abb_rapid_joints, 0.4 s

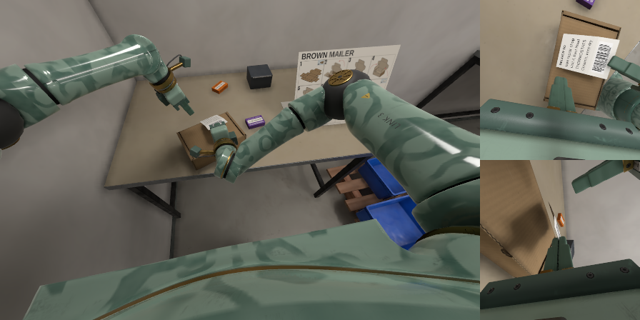R joints 88 9 -123 104 34 -107 60, 538 -3 926, 95 9 -30, 29 12 95, 0. L joints 94 23 -95 69 118 -78 -1, 607 87 953, 12 -28 -95, -93 -38 -1, 0. Torso joints 329. Base. Camera 137 -12 1349, 51 -9 -85, -17 -98 0
T_ROB_R: MoveAbsJ [88.2,8.6,-123.4,104.3,33.5,-107.2,60.3], vmax, fine, tool0;
T_ROB_R: g_MoveTo 0.3;
T_ROB_L: MoveAbsJ [93.7,22.5,-94.9,69.1,117.7,-78.1,-1.0], vmax, fine, tool0;
T_ROB_L: g_MoveTo 0.0;
Set_torso [328.7];
Set_base [0.0,0.0,0.0];

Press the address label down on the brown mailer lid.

T_ROB_R: MoveAbsJ [83.2,6.6,-127.3,98.5,27.3,-106.7,64.4], vmax, fine, tool0;
T_ROB_R: g_MoveTo 0.0;
T_ROB_L: MoveAbsJ [88.1,12.3,-95.4,57.6,113.8,-73.3,-3.5], vmax, fine, tool0;
Set_base [0.0,0.1,0.0];
